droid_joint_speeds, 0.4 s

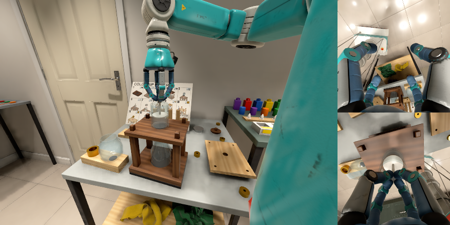R joints 66 79 -53 124 -82 93 96, 371 -309 263, -1 1 -100, -81 59 2, 6, tips 0 -10 122, 9 0 123, 0 10 123, -11 0 123. L joints 95 94 -65 131 -60 96 111, 307 319 378, 0 0 -100, 63 77 0, 77, tips 0 45 123, 45 0 123, 0 -46 123, -46 0 123. Torso joints 441. Base. Head -50 20. Camera 137 -71 335, 61 -72 -34, -77 -64 0

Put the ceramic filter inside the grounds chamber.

[-0.08, -0.02, -0.04, 0.02, -0.10, -0.07, 0.00, 1.00, 0.000, -0.003, 0.003, 0.000, 0.003, 0.000, 0.000, 0.000, 0.000, 0.000, 0.000, 0.000, 0.00, 0.00, 0.00, 0.00, 0.00, 0.00, 0.00, 0.38, 0.000, 0.000, 0.000, 0.000, 0.000, 0.000, 0.000, 0.000, 0.000, 0.000, 0.000, 0.000, 0.000, 0.000, 0.000, 0.000, 0.00, 0.00]
